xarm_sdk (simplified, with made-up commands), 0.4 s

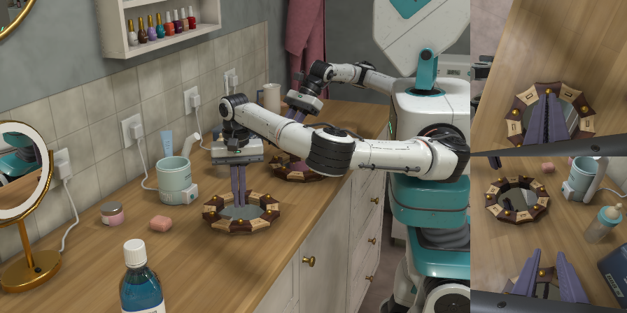R 470 -130 134, 46 46 -76, 71 -70 0, 29. L 535 221 98, 0 0 -100, 96 27 0, 4. Base. Camera 276 1338 715, 21 -90 -39, -98 -21 -5
right.set_servo_cartesian([469.6, -129.7, 133.7, 179.7, -40.2, 45.6])
right.set_gripper_position(190)
left.set_servo_cartesian([534.7, 220.6, 97.8, 179.8, 0.0, 105.6])
left.set_gripper_position(24)
base.move(0.0, 0.0, 0.0)

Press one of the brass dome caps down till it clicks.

right.set_servo_cartesian([469.7, -129.6, 133.3, 179.8, -40.0, 45.6])
left.set_servo_cartesian([534.9, 220.6, 97.7, 179.8, 0.0, 105.6])
left.set_gripper_position(0)
